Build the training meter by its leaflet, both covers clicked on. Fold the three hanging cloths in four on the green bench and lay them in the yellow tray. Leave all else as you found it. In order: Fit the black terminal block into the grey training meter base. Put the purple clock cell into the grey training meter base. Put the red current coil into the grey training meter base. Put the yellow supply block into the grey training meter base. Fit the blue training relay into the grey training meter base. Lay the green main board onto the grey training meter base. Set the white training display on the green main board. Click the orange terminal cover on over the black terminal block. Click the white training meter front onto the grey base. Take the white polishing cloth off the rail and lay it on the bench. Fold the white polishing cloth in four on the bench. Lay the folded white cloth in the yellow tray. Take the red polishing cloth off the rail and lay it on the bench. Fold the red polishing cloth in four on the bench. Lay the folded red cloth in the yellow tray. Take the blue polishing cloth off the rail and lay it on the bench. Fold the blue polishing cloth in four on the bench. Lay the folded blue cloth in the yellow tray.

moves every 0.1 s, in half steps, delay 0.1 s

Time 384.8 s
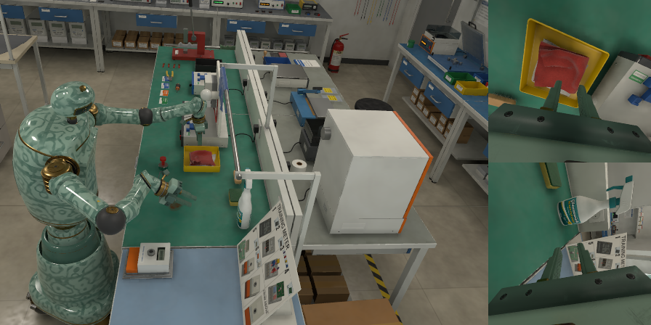C536 R475788572586550510550413506030e414747496 L470801705505600501475501597031e399772710

L503500466e510506486 B500517500
L502498464 B500517500
L503498466 B500518500
L503498466 B500518500
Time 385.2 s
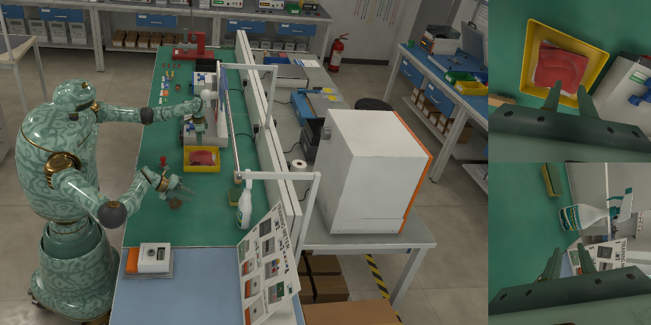C536 R475789579586550510550413506030e413747503 L470802705505600501475501597031e399773714

L503498463 B500518500
L503500463 B500517500
L503498463 B501518500
L502498464 B501518500
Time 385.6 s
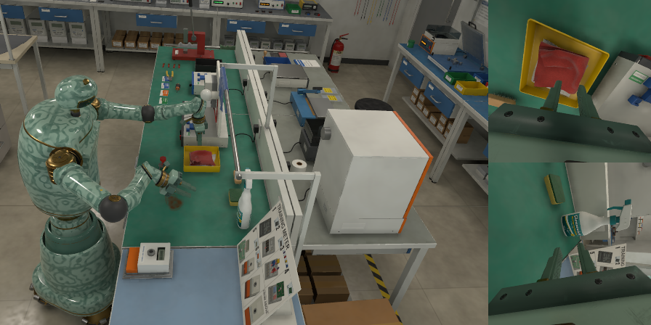C536 R474789586586550510550413506030e412747510 L470802705505600501475501597031e400773719

L503500466 B500518500
L503500466 B500517500
L502498464 B500517500
L503498466 B500517500
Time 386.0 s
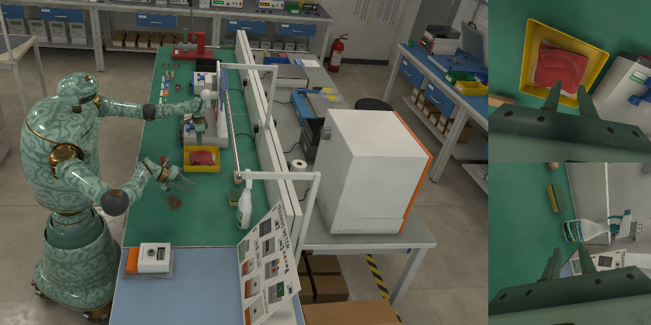C536 R473788594586550510550413506030e411747518 L470801705505600501476501597031e401772724

L502500469 B500517500
L502498469 B500516500
L502498469 B500515500
L502498469 B500515500
